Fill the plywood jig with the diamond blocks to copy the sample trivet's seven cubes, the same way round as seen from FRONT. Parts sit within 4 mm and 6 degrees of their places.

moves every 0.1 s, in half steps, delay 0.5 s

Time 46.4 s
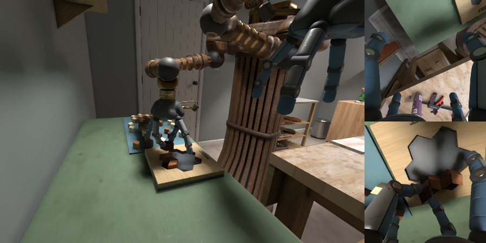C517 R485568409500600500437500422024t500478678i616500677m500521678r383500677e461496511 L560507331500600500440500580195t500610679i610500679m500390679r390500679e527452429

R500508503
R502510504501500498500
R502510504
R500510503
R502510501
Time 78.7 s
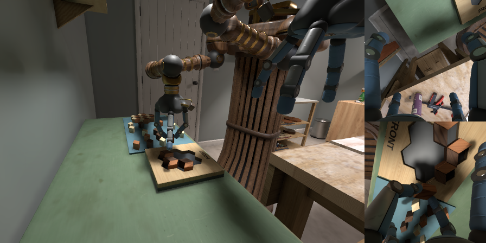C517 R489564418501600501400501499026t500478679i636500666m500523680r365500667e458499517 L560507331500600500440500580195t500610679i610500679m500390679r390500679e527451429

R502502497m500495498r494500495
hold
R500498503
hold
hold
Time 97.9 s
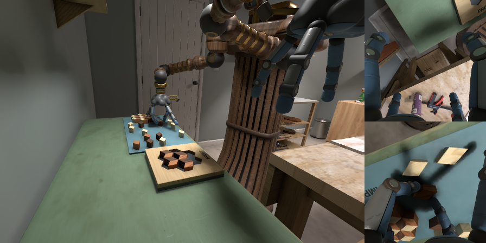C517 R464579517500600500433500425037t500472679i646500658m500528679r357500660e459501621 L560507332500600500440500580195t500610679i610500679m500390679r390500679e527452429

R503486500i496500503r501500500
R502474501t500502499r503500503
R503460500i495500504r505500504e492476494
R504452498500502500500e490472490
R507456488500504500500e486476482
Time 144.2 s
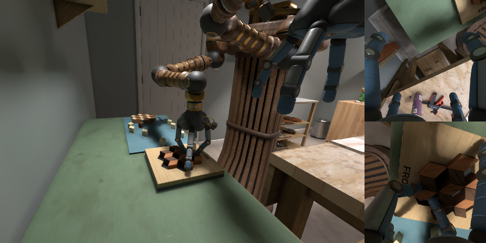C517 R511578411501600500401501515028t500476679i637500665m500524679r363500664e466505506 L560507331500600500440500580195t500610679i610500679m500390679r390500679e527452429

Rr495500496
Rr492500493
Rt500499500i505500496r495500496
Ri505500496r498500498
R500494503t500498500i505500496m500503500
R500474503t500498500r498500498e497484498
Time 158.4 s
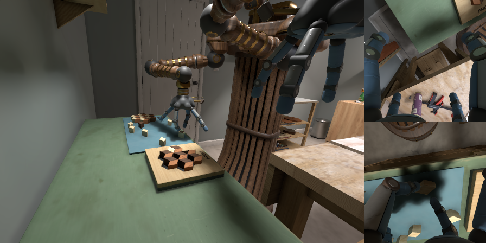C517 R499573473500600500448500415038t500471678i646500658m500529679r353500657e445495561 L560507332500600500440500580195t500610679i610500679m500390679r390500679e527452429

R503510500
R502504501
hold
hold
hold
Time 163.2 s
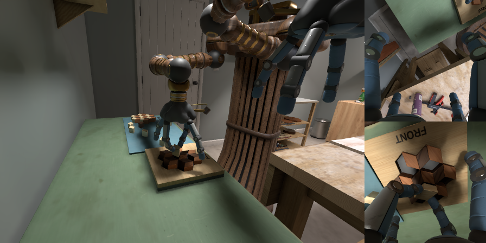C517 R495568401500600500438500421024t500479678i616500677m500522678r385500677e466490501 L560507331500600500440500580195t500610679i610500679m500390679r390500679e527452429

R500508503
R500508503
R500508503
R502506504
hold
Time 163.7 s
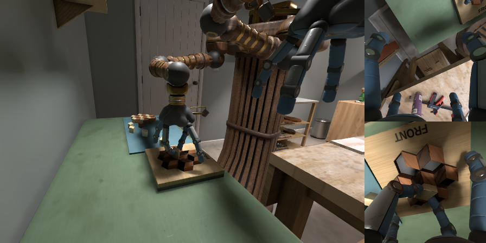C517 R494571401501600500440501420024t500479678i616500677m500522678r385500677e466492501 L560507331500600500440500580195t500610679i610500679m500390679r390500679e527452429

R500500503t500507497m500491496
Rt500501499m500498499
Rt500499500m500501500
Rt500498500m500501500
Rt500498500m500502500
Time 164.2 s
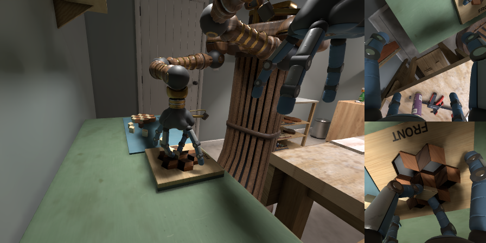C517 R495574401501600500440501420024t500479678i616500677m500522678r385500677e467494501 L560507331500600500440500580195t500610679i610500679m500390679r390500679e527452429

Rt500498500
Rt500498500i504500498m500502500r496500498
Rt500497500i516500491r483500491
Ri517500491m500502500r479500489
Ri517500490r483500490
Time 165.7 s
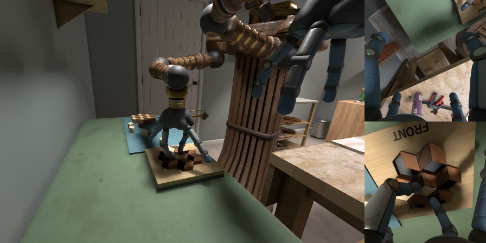C517 R494573402501600500439501420036t500472679i646500658m500528679r354500658e466494502 L560507331500600500440500580195t500610679i610500679m500390679r390500679e527452429

R444498588501492498500r497500497e464504585
R444498588501492498500e468504586
R444500588503492500500e473500582
R444500588502492501500e478498583
R443498587502492501500e481496586
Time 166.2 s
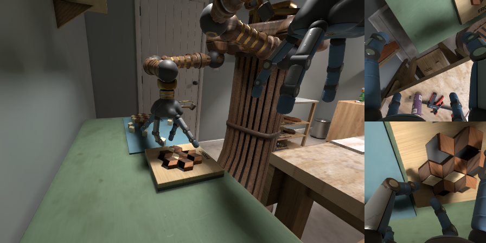C517 R482569420500600499445499417039t500471679i646500658m500529679r356500660e455491519 L560507332500600500440500580195t500610679i610500679m500390679r390500679e527451429

R443498587503492500500e486500582
R445502587503492500500e491502583
R448504583500492500500e495502581
R451510576500492500500e498500573
R461514563502494501500
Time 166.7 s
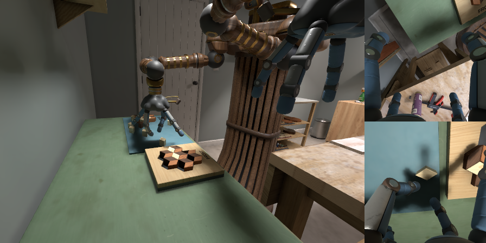C517 R466569445500600499452499412039t500471679i646500658m500529679r356500660e446490545 L560507332500600500440500580195t500610679i610500679m500390679r390500679e527451429

R473514542502496501500
R488510523
R497504508
R502500501
hold
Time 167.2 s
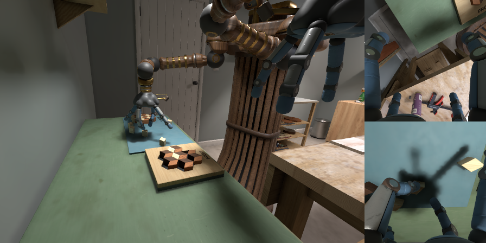C517 R451571467500600499459499409039t500471679i646500658m500529679r356500660e444490570 L560507332500600500440500580195t500610679i610500679m500390679r390500679e527451429

hold
hold
hold
R503498500
hold
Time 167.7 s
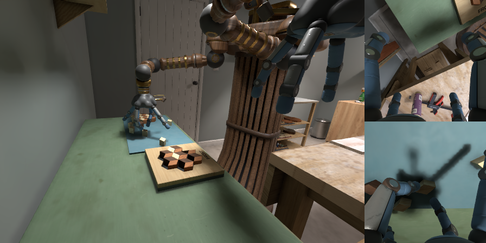C517 R448573472500600500460500408039t500471679i646500658m500529679r356500660e444491576 L560507332500600500440500580195t500610679i610500679m500390679r390500679e527451429

hold
R503508500
R501516498
R500520500
R502522501
R502516501500502500500
R502506501
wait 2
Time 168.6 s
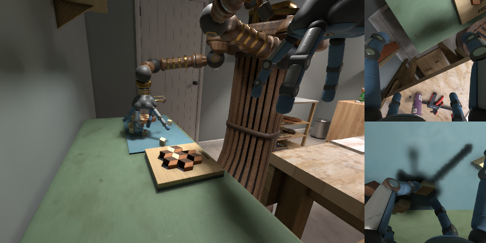C517 R448575471500600500460500408039t500471679i646500658m500529679r356500660e444492575 L560507332500600500440500580195t500610679i610500679m500390679r390500679e527451429

Rt500503500m500497500r498500498
Rt500505500m500495500
Rt500505500m500495500
Rt500505500m500494500r497500497
Rt500505500m500494500
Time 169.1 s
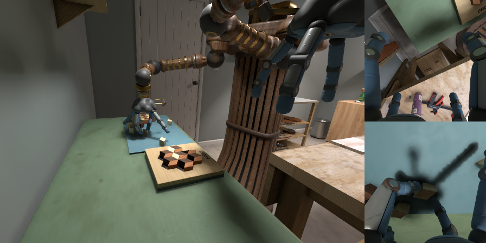C517 R448579471500600500460500409039t500471679i646500658m500529679r356500660e445495575 L560507332500600500440500580195t500610679i610500679m500390679r390500679e527451429

Rt500504498i499500501m500494497r497500497
Rt500508495i496500503m500489493r500500499
R503500500t500511493i492500507m500483490r504500503
R503498500t500511494i492500506r506500505
R502486501i492500506r506500504
R502472501i492500506r504500503e496480495
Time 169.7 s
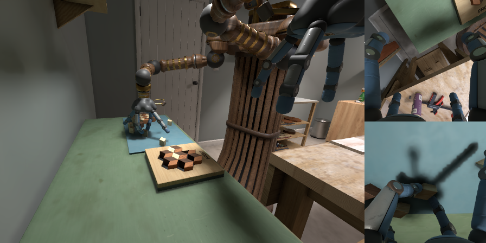C517 R448579471500600500460500409026t500477679i646500658m500523680r358500661e445495575 L560507332500600500440500580195t500610679i610500679m500390679r390500679e527451429

R502458501i492500505r503500502
R504452498i492500505r505500503
R508456489i492500505r503500502
R514464475500502500500i492500505r503500502
R526474452500506500500i492500504r504500502
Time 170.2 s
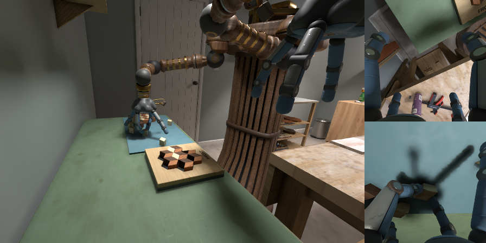C517 R448578471500600500460500409024t500479678i636500665m500522678r367500668e444494575 L560507332500600500440500580195t500610679i610500679m500390679r390500679e527451429

R535482429500508500500i495500502r502500501e500494420
R541490418500508500500i497500501r502500501e503492410
R541494418500508500500i496500502r503500501
R543496420500508500500
R543498420499508502500r503500502
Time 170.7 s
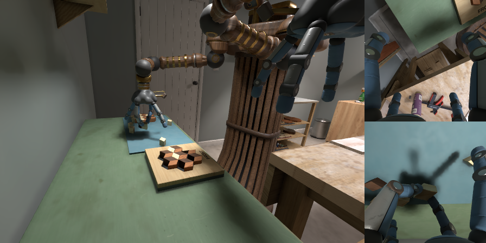C517 R449567469500600500459500409024t500479678i625500673m500522678r372500671e444488573 L560507332500600500440500580195t500610679i610500679m500390679r390500679e527452429

R541498418499508502500r505500502e520500410
R541498418499510502500e524502411
R541498418499510502500r502500501e529506412
R543498419497508500500r503500501e531502416
R543498420497508500500e535502416
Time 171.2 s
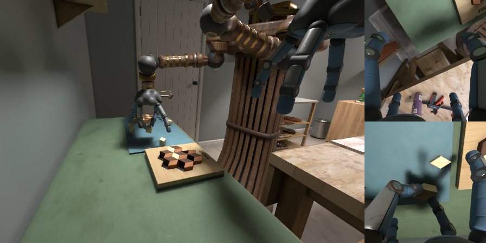C517 R459564447501600500452501412024t500479678i617500677m500522678r378500674e445487550 L560507332500600500440500580195t500610679i610500679m500390679r390500679e527452429

R541500421497508500500e539506417
R537504428497508500500e540506423
R531510438499506502500
R522514457499504502500
R514514475497504500500
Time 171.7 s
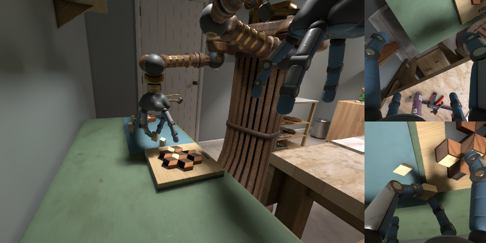C517 R471564423500600501444501417024t500479678i616500677m500522678r382500676e452487526 L560507331500600500440500580195t500610679i610500679m500390679r390500679e527452429

R506508492
hold
hold
hold
hold
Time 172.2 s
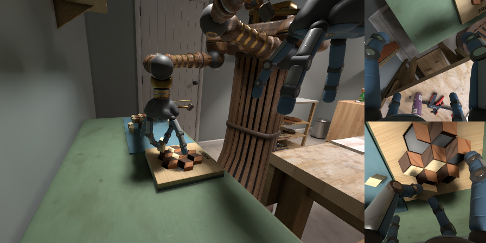C517 R480567404500600501439501421024t500479678i616500677m500522678r385500677e462489507 L560507331500600500440500580195t500610679i610500679m500390679r390500679e527452429

hold
R499498504
hold
hold
hold
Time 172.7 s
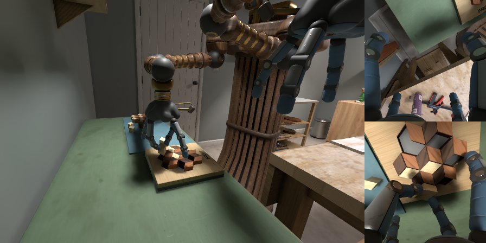C517 R481568403500600500438500422024t500479678i616500677m500522678r385500677e463490506 L560507332500600500440500580195t500610679i610500679m500390679r390500679e527452429

R498500503
R496502502
R494506501501498498500
R496508502
R500510503
R505510504
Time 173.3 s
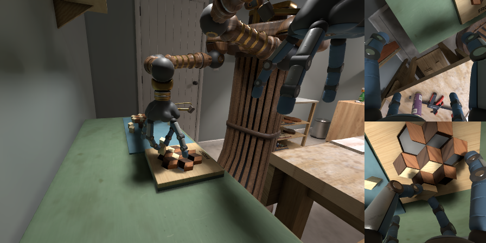C517 R480568403500600500438500422024t500479678i616500677m500522678r385500677e462490506 L560507331500600500440500580195t500610679i610500679m500390679r390500679e527452429

R505508504
R502508504
R502508504
R502508504
R502508504
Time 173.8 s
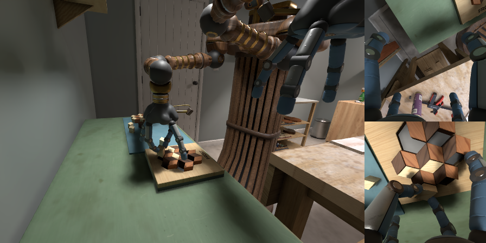C517 R479571403501600501439501421024t500479678i616500677m500522678r385500677e463491506 L560507331500600500440500580195t500610679i610500679m500390679r390500679e527452429

R500504503
R500500503t500508496m500488494
Rt500503499m500496498
Rt500499500m500501500
Rt500499500m500501500
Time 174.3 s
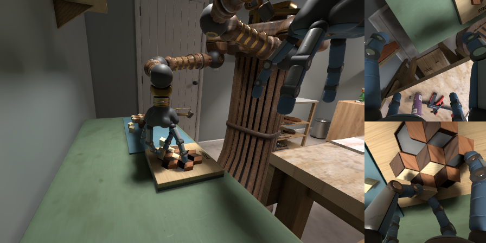C517 R480573403501600501439501421024t500479678i616500677m500522678r385500677e463493506 L560507331500600500440500580195t500610679i610500679m500390679r390500679e527452429

Rt500498500m500502500
Rt500498499
Rt500498499m500502499
Rt500498500i511500494m500502500r488500494
Rt500498501i517500491m500502501r483500491
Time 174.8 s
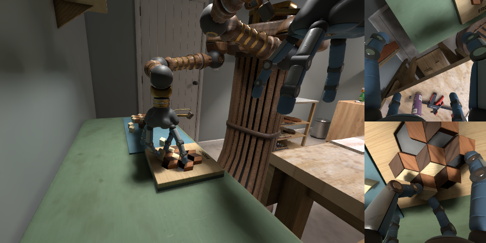C517 R480574403501600501439501421027t500477679i616500677m500523679r385500677e463493506 L560507331500600500440500580195t500610679i610500679m500390679r390500679e527452429

Rt500498501i517500490m500502501r483500490
Ri516500489r484500489
Ri513500490m500501500r486500490
Ri511500491r490500492
R502496504t500498500m500502500r494500495
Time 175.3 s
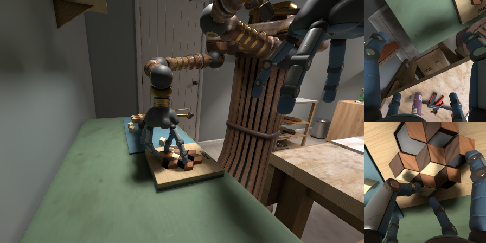C517 R480574403501600500439501421032t500474678i621500675m500526678r379500675e463493506 L560507331500600500440500580195t500610679i610500679m500390679r390500679e527452429

R500486513r497500497
R498474529499502502500e484486521
R495474554i501500499e472484541
R495482574r499500499e465494556
R493490582501502498500e464500568
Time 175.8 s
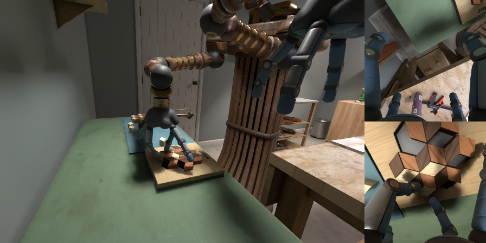C517 R480574403501600501439501421035t500473679i643500660m500527679r357500660e463493506 L560507331500600500440500580195t500610679i610500679m500390679r390500679e527452429

R492496584
R493500587501502498500
R494504585
R494508578501502498500e479506564
R497514568
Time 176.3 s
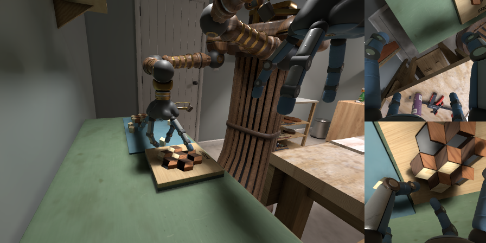C517 R479569416500600500438499422039t500471679i646500657m500529679r355500657e457490516 L560507332500600500440500580195t500610679i610500679m500390679r390500679e527452429

R497516548502502501500
R498514529
R499508514
hold
hold
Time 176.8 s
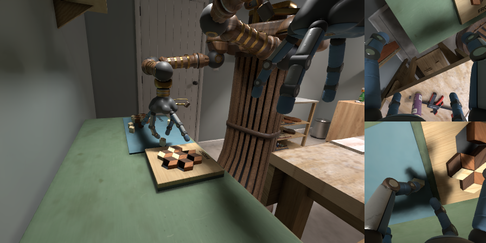C517 R477570438500600499436499423039t500471679i646500657m500529679r354500657e448491537 L560507332500600500440500580195t500610679i610500679m500390679r390500679e527451429

hold
hold
R502506501
R500516503
R499522502
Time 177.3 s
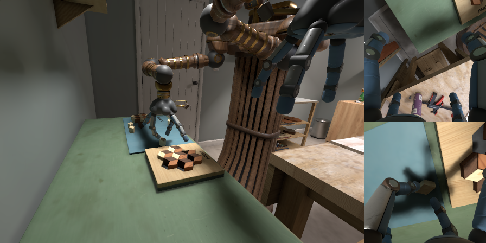C517 R476573444500600500436500423039t500471679i646500657m500529679r354500657e447493543 L560507332500600500440500580195t500610679i610500679m500390679r390500679e527451429

R500520500
R502514501
R503508502
hold
R502500501
hold
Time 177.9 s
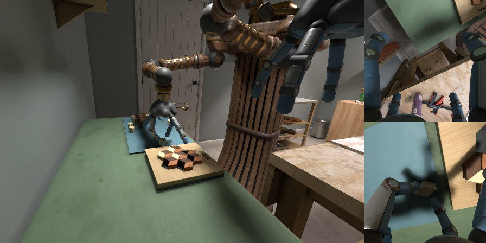C517 R476576444499600500436500423039t500471679i646500657m500529679r354500657e447495543 L560507332500600500440500580195t500610679i610500679m500390679r390500679e527451429

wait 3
Rt500505500m500495500
hold
Rt500505500m500495500
Rt500505500m500494500
Rt500501500m500498499
Rt500505497i497500503m500492496r502500502
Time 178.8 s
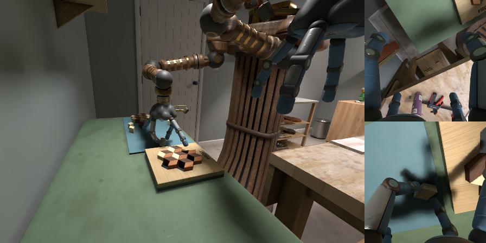C517 R476579444499600500436500423039t500471679i646500657m500529679r354500657e448497543 L560507332500600500440500580195t500610679i610500679m500390679r390500679e527451429

Rt500509495i493500506m500486492r505500504
Rt500512494i492500506m500483491r508500506
R500492503i492500506r508500506
R500480503i492500506r508500506e498484496
R502466501i492500505r508500505
